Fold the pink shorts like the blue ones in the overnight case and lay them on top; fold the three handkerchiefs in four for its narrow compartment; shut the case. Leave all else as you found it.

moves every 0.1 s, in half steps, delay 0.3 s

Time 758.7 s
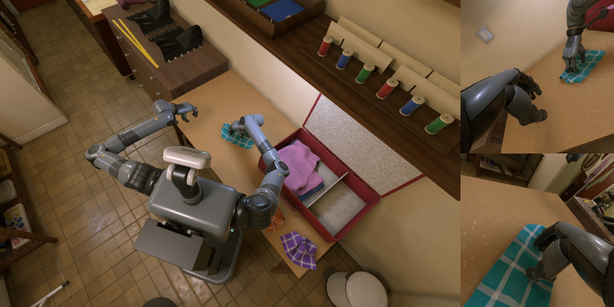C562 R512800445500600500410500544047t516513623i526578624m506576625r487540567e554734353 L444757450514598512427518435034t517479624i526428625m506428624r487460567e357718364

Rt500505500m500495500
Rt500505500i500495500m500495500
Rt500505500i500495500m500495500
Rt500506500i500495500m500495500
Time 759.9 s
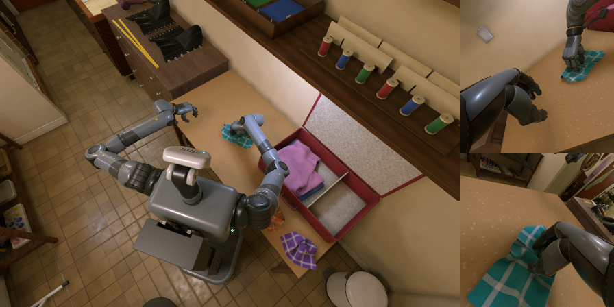C562 R511800445499600500410499544022t517525624i525569626m506557625r487540567e554734353 L444757450514598512427518435034t517479624i526428625m506428624r487460567e357718364

Rt500507500m500495500
Rt500507500m500497500
R500508500t500503500m500499500 L499502502
Rt501516495i499492498m500493496r500500499
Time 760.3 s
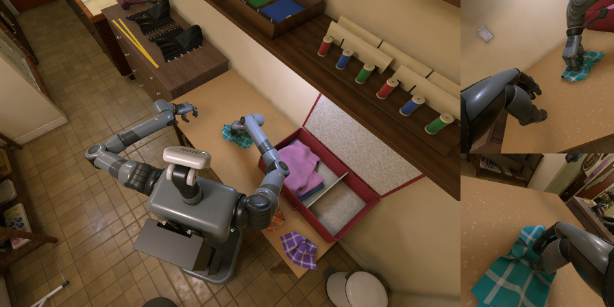C562 R512800445500600500410500544013t517530624i525568625m506550625r487540567e554734353 L444757450514598512427518435034t517479624i526428625m506428624r487460567e357718364

R500508500t503528488i499485496m500487492r500500497
Rt505536482i499482494m500483489
Rt504532484i499488496r500500497
Rr500500497
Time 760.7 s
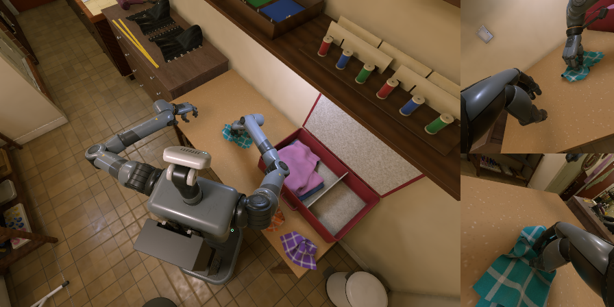C562 R512800445500600500410500544006t517534624i525566624m506548625r487540566e554734353 L444757450514598512427518435034t517479624i526428625m506428624r487460567e357718364

Rr500500497
Rr500500497
Ri499490496r500500497
R501502498
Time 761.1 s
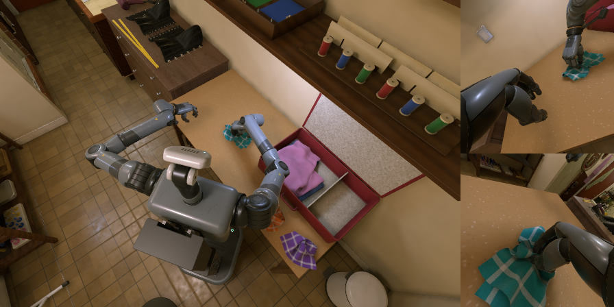C562 R512800446500600500410500544000t518539622i524557622m506548625r487540562e554734353 L444757450514598512427518435034t517479624i526428625m506428624r487460567e357718364

R501494498r500501498
R501486498
R500480500r500501499
R500478500r500501499
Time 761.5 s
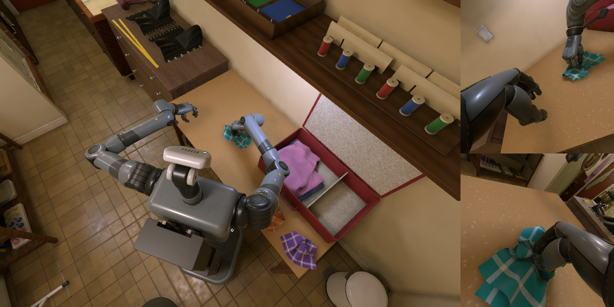C562 R512800445500600500410500544000t518539622i524557622m506548625r487540559e554734353 L444757450514598512427518435034t517479624i526428625m506428624r487460567e357718364

R500478500r500501499
R501480498r500501499
R500480500
R500482500
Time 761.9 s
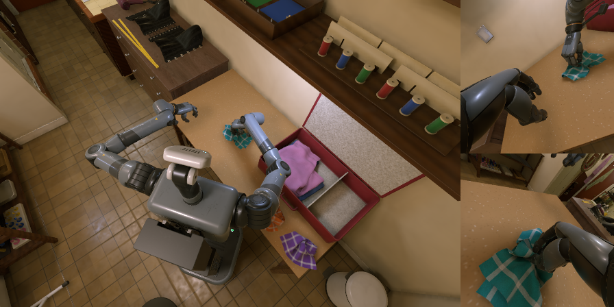C562 R512796445500600500410500544000t518540622i524557622m506548625r487542557e556733353 L444757450514598512427518435034t517479624i526428625m506428624r487460567e357718364

R501482498
R501480498
R500480500
R498480499
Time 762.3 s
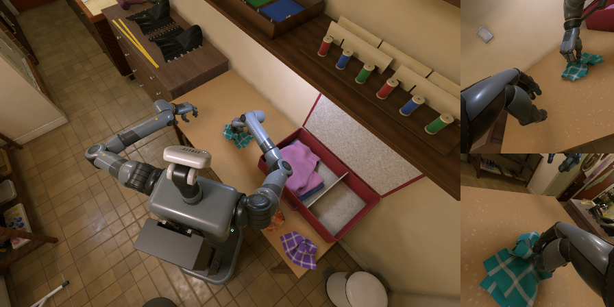C562 R512792445500600500410500544000t518540622i524557622m506548625r486543556e557732353 L444757450514598512427518435034t517479624i526428625m506428624r487460567e357718364

R498480499
R501480498
R501476498
R501472498
